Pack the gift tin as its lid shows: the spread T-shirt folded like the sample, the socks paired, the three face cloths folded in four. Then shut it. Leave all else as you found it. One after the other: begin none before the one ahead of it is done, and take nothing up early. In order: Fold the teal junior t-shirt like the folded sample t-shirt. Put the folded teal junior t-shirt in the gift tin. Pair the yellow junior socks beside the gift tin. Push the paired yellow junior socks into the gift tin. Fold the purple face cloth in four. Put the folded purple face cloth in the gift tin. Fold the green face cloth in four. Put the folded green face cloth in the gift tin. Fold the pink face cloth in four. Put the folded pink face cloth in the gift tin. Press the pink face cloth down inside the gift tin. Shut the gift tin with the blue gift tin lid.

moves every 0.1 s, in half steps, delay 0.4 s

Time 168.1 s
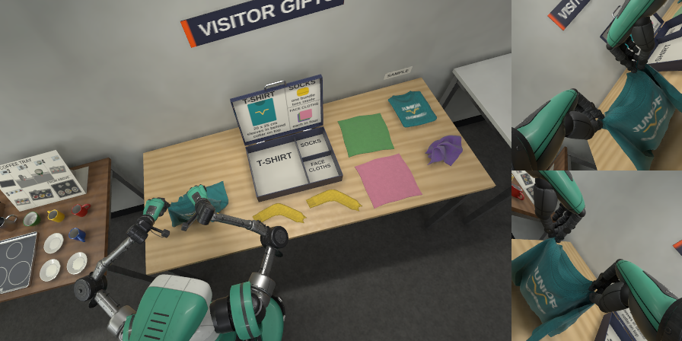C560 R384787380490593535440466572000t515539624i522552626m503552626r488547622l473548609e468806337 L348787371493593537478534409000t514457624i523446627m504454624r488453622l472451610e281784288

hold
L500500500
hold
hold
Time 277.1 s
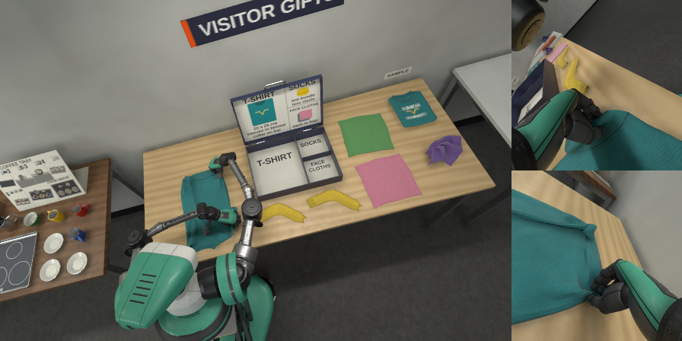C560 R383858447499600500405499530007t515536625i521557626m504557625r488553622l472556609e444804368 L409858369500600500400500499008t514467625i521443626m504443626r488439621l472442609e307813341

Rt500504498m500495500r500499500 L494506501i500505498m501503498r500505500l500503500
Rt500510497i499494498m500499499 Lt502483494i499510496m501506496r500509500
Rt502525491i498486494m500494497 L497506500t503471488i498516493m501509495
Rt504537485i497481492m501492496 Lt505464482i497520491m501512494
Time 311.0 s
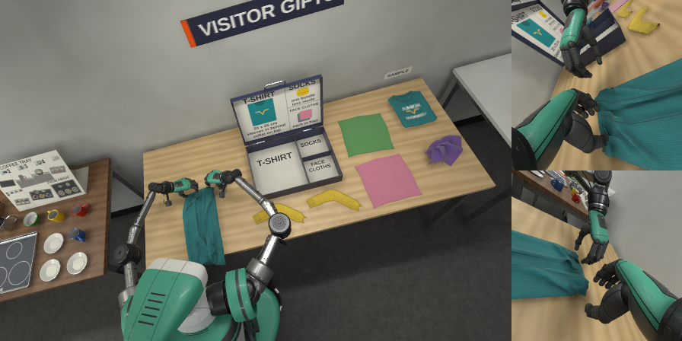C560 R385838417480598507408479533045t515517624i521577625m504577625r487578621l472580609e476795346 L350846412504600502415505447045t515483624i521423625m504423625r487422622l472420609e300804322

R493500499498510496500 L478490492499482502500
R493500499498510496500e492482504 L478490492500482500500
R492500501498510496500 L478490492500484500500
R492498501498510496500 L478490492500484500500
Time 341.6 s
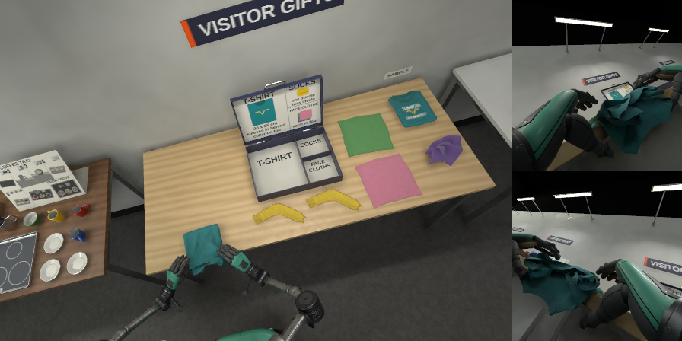C560 R397861331421531553474405517090t515494625i521600626m504599625r488600622l472597606e501819270 L352861322550531581484595474090t515506625i521401626m504401625r487401622l472403606e286819224

R481496497 L516498508
R481496497 L516498506
R484496497 L515498504
R488498498 L510498503
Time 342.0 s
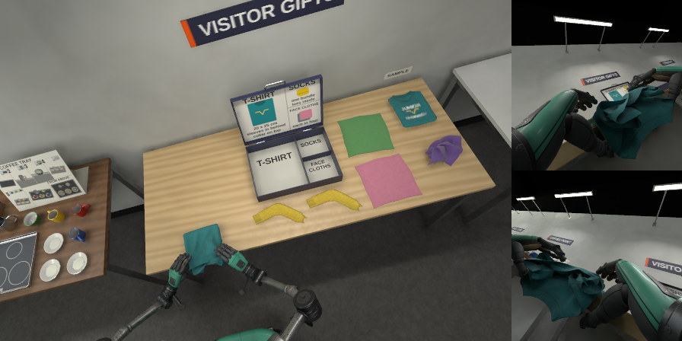C560 R393860331421531553474405517090t515494625i521600626m504599625r488600622l472597606e498820271 L355860324550531581484595474090t515506625i521401626m504401625r487401622l472403606e287820226

R493498499 L507498501
R496498499
hold
hold
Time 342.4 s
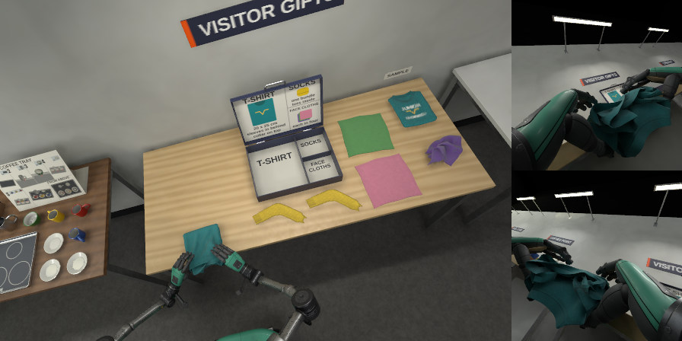C560 R390860330421531553474405517090t515494625i521600626m504599625r488600622l472597606e497821272 L358860325550531581484595474090t515506625i521401626m504401625r487401622l472403606e288820227

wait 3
R500498497 L503498497
R501496493 L502496494
R502494491500502500500 L503496490501498498500
R502492488500502503500 L506494487l500498499
R500492487500504503500 L506492484501496498500
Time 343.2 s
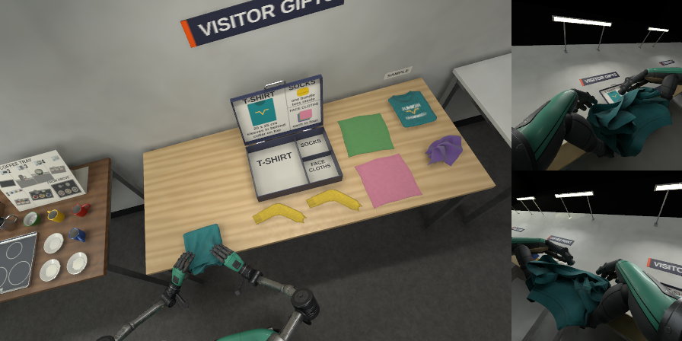C560 R389860330421531553474405517090t515494625i521600626m504599625r488600622l472597606e497821272 L359860325549531581484595474090t515506625i521401626m504401625r487401622l472403606e288821227

R500490487 L506490484
R500490487502504501500 L506492487503496500500
R502490488502504501500 L505490488503496500500
R502490488502504501500 L505490488501496498500
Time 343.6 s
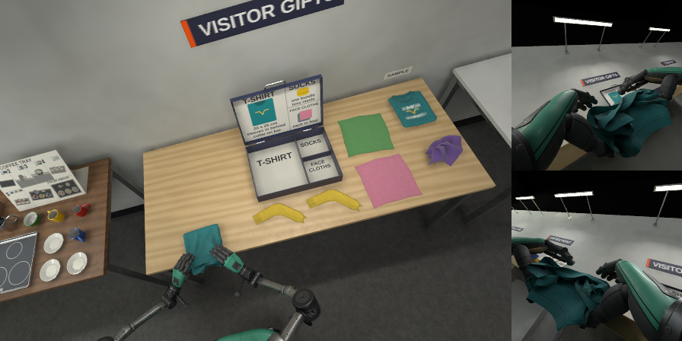C560 R390858328421530554475405517090t515494625i521600626m504599625r488600622l472597606e498821271 L360859323549530582484595474090t515506625i521401626m504401625r487401622l472402606e288821226

R502488491502506501500 L502488488501494498500
R502490491502506501500 L503490490503494500500
R502490491502506501500 L503488490503494500500
R502488491502506501500 L502488491501494498500
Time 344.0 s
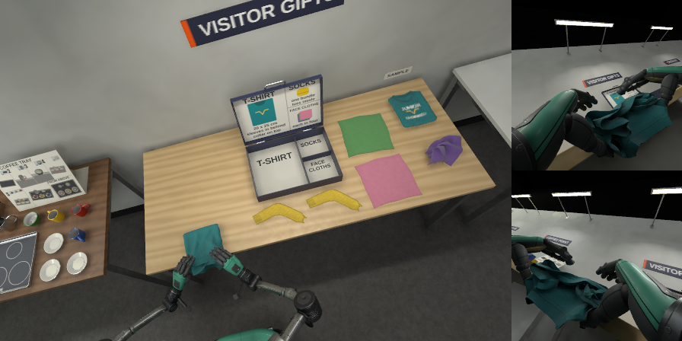C560 R390856326423529556476404517090t515494625i521600626m504599625r488600622l472597606e500821270 L361857320546529584486596475090t515506625i521401626m504401625r487401622l472402606e287821224

R501488493502508504500 L501488493501492498500
R501490496 L502488494501494498500
R501494496502504501500 L501490496503496500500
R503492497502504501500 L500492497503496500500
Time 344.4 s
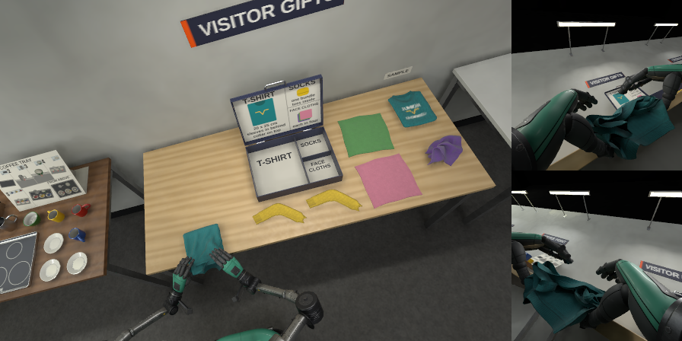C560 R390854324425528560478404517090t515494625i521600626m504599625r488600622l472597606e501821269 L361855318543528586487596475090t515506625i521401626m504401625r487401622l472402606e286821222

L500494497
R500498500500502500500 L501496498
R500500500
hold
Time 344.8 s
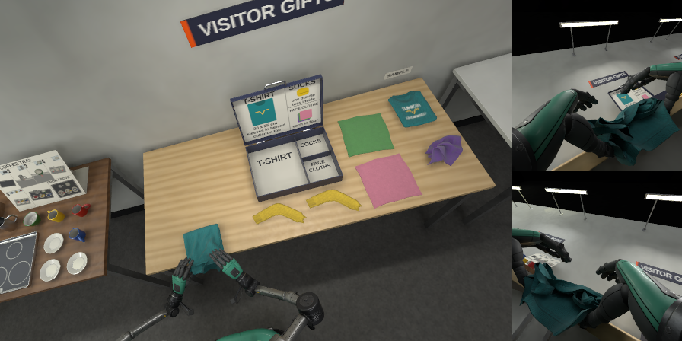C560 R391852323427526563480403517090t515494625i521600626m504599625r488600622l472597606e501822268 L361853317539526588489596476090t515506625i521401626m504401625r487401622l472402606e286822221

hold
hold
hold
R500502497502502501500t500504500i500496500m500496500r500496500l500495502 L501504498501496498500t500497500i500504500m500505500r500504500l500504502
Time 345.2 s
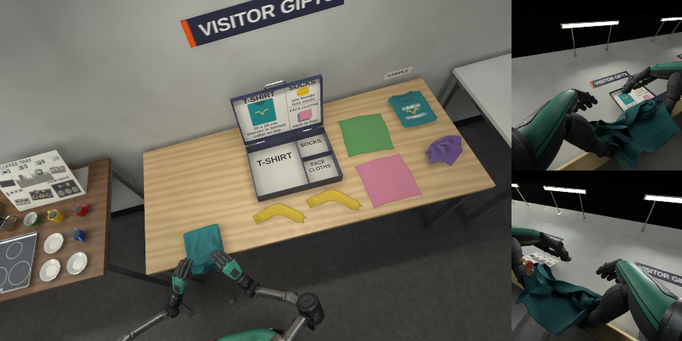C560 R391852323428526564481403517090t515494625i521600626m504599625r488600622l472597606e501822268 L361852317538526589489597476090t515506625i521401626m504401625r487401622l472402606e286822221

R500508497503506503500t500509500i500491500m500490500r500491500l500490503 L503506497504494498500t500491500i500509500m500510500r500510500l500509504
R498510496505508504500t500511500i500489500m500488500r500489500l500488502 L503508497505492497500t500490500i500511500m500512500r500512500l500511503
R498510496505508504500t500510500i500490500m500488500r500489500l500490500 L501508498505492497500t500490499i500510499m500512500r500511500l500511502
R498508496505506504500t500510500i500490500m500488500r500489500 L501508498505492497500t500491500i500511500m500512500r500512500l500505500
R500508497505506504500t500510500i500490500m500495500r500490500 L503508497506492499500t500490500i500510500m500505500r500505500l500504500
R498506499505508504500t500508500i500496500m500495500r500495500 L503506497506494499500t500496500i500505500m500505500r500505500l500504500
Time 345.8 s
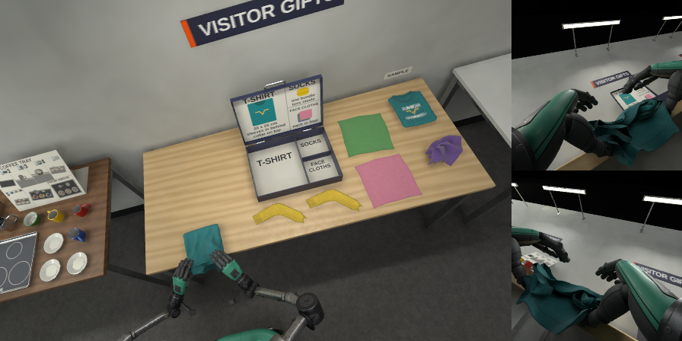C560 R391853323429524566482403516077t515501625i521593626m504592625r488594622l473587610e500824268 L361853316536524590491597478077t515500625i521408626m504408625r487408622l472408608e287824221

R498506499505508504500t500502500i500496500r500496500 L501504498507494498500t500497500i500503500r500503500
R500506497505508504500t500499500i500499500m500499500r500497500l500499500 L503506500507492498500t500497500e509510511
R500504497505506504500t501505499i500495499m500498499r500493500l500495500 L503506500504492498500t500500499r500502500l500501500
R498506499505506504500t500502500i500499500m500499500r499500500l500501500 L503504500504492498500t500494500i500504500m500502500r500506500l500506500
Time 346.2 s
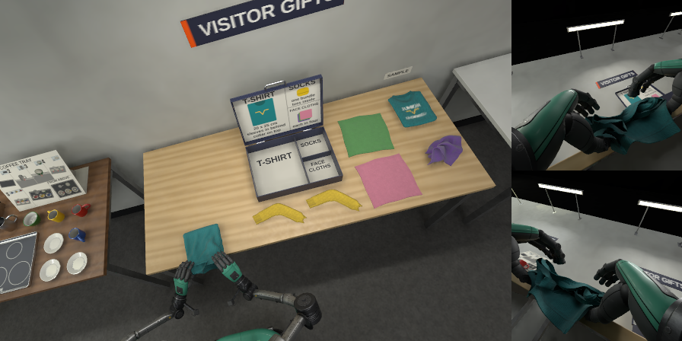C560 R391855323432520570486402514052t515513625i521580626m504580625r488580622l473580609e498827268 L361855316531520593493598481053t515488625i521421626m504420625r487419622l473418609e289827222

R498506499505508504500t500504500i500497500m500498500r500497500l500497500 L501504498506494499500t500498500i500500499m500501500r500500499l500500499
R498506499505508504500t500499500i500501500m500500501r500503500l500503500 L501504498507494498500t500495500i500502500m500501500r500503500l500503500
R500504500505506504500 L501504498507492498500t500501500i500498500m500499500r500497500l500496500
R500504497505506504500m500501500 L503504500506492499500t500501500
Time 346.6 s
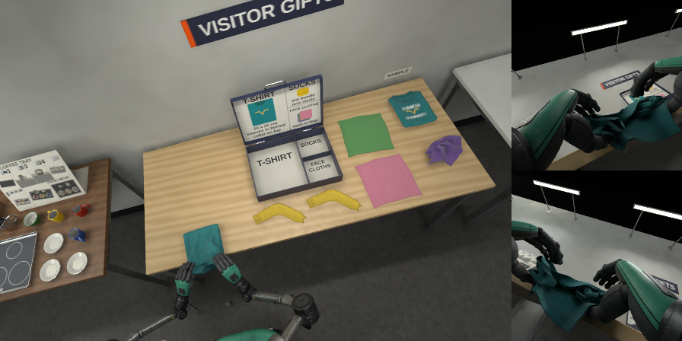C560 R391856323435515575489401511046t515517624i521576625m504577625r488575622l473577609e496830268 L362856316527516595496599485048t515486624i521423625m504422625r487422622l472421609e291829224

R500502497505506504500 L503502500506494499500t500501500
R500500500 L501500498504496498500
R500500500502502501500 L498500499
hold
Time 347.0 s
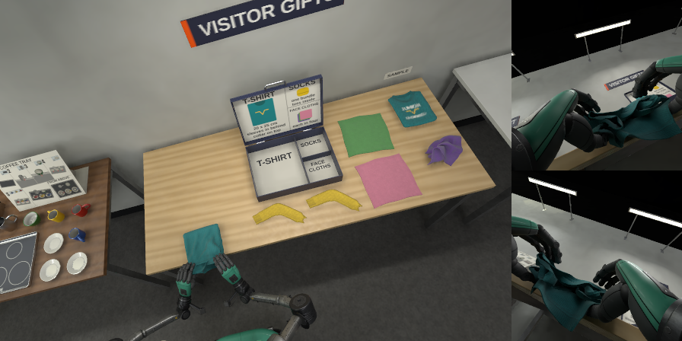C560 R391857323439511578493401508046t515517624i521577625m504577626r488577622l473580609e493833268 L362857316522511597497599490044t515483624i521424625m504423625r487424622l472422609e293832225

hold
hold
hold
hold
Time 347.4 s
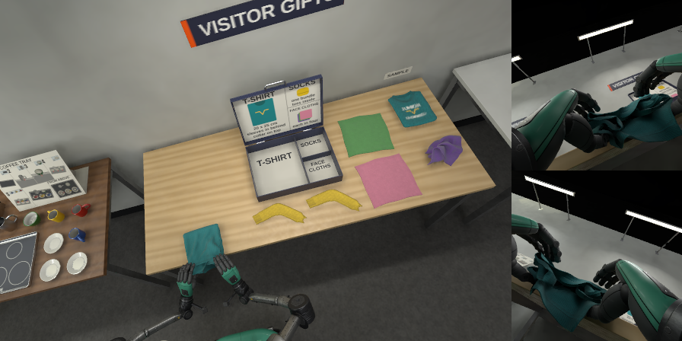C560 R391857322441508580495400507046t515516624i521577625m504578625r488578622l473580609e492834268 L362857316520508598498600492046t515484624i521423625m504422625r487422622l472420609e294833225

R499498504 L500500503
R498498509502502501500 L501498508500498500500
R498498509 L499498510503498500500
R499500507502502501500 L499498510503498500500
R501500506
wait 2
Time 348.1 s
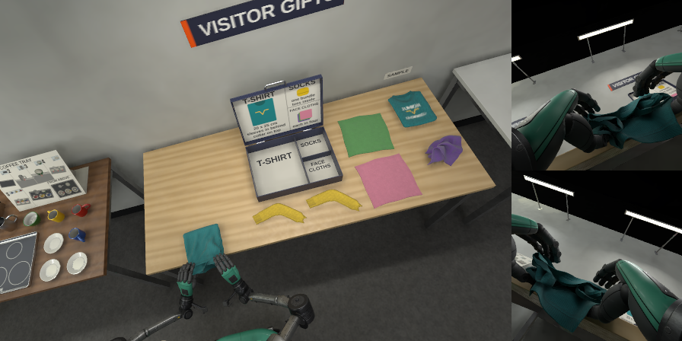C560 R390857324441508580495400506046t515516624i521577625m504578625r488578622l473580609e491834268 L362857317519508598498600492046t515484624i521423625m504422625r487422622l472420609e295833226

hold
Rt500502500i500499500m500499500r500499500l500498500 Lt500498500i500501500m500501500r500501500l500501500
Rt500505500i500495500m500495500r500495500l500495500 L500500500t500495500i500505500m500505500r500505500l500505500
Rt500505500l500495500 Lt500495500
Rt500505500i500495500m500495500r500494500l500495500 Lt500495500i500505500m500505500r500505500l500505500
Rt500504500i500495500m500495500r500494500l500495500 Lt500496500i500505500m500505500r500505500l500505500
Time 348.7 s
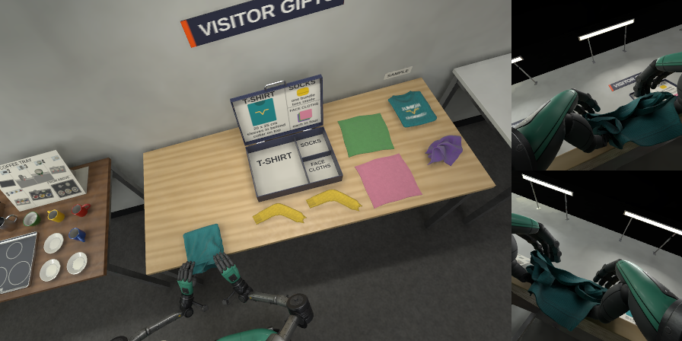C560 R390857325442507581496400506046t515516624i521577625m504578625r488578622l473580609e491834268 L362857318518507598499600493046t515484624i521423625m504422625r487422622l472420609e295834227

Rt500504500i500495500m500495500r500494500l500495500 Lt500496500i500505500m500505500r500505500l500505500
Rt500504500i500495500m500495500r500494500l500495500 Lt500496500i500505500m500505500r500505500l500505500
Rt500504500i500495500m500495500r500494500l500495500 Lt500496500i500505500m500505500r500505500l500505500
Rt500505500i500495500m500494500r500494500l500495500 Lt500495500i500505500m500505500r500505500l500505500
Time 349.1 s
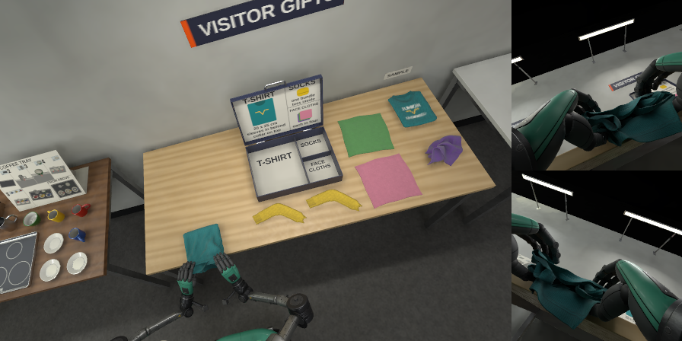C560 R390857324442507581496400506035t515522624i521571625m504572625r488571622l473574609e491834268 L362857318518507598499600493035t515478624i521429625m504428625r487428622l472426609e295834227

Rt500505500i500495500m500494500r500494500l500495500 Lt500495500i500505500m500505500r500505500l500505500
Rt500505500i500495500m500494500r500494500l500495500 Lt500495500i500505500m500505500r500505500l500505500
Rt500505500i500495500m500494500r500494500l500495500 Lt499495500i500505500m500505500r500505500l500506500
Rt500506500i500495500m500494500r500494500l500495500 Lt499495500i500505500m500505500r500505500l500506500
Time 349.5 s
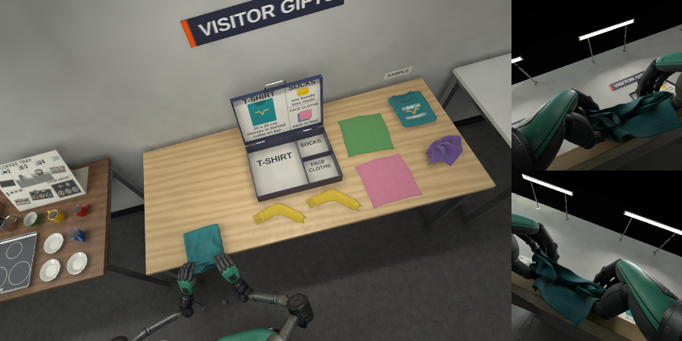C560 R390857324442507581496400506024t515526625i521565625m504565626r488564622l472567609e491834268 L362857318518507598499600493024t515474625i521435625m504435625r487435622l472432609e295834227

Rt500506500i500494500m500494500r500494499l500495500 Lt500494500i500505500m500506500r500505500l501506500
Rt500507499i500494499m500493499r500494499l500495500 Lt500494500i500506500m500506500r500506500l501506500
Rt500508499i500493499m500493499r500494500l500495500 Lt500492499i500506499m500506499r500506500l500506500
Rt500504499i500493499m500492499l500495500 Lt500495499i500508499m500507499r500506500l500505500
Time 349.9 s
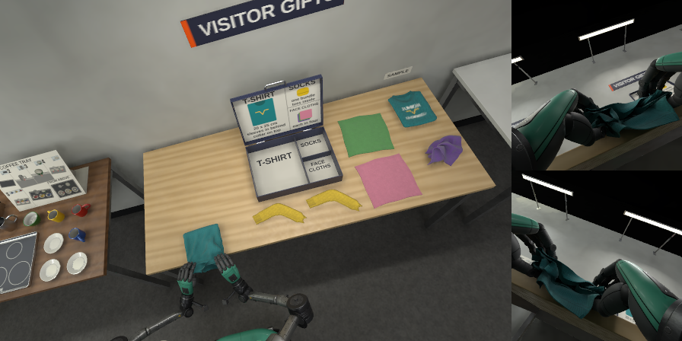C560 R390857324442507581496400506013t515531625i521559626m504558626r488556622l472561609e491834268 L362857318518507598499600493013t515469625i521441626m504441626r487441622l472439609e295834227

Ri500493499m500492499l500495500 Lt500496499i500508499m500507499r500506500l500505500
Ri500492498l500495500 Li500506499m501508499
Rt500515496i499493497m501494496 Lt500483495i499508497m501505497
Rt502528491i498488495m502492495 Lt502470490i498514494m501507495
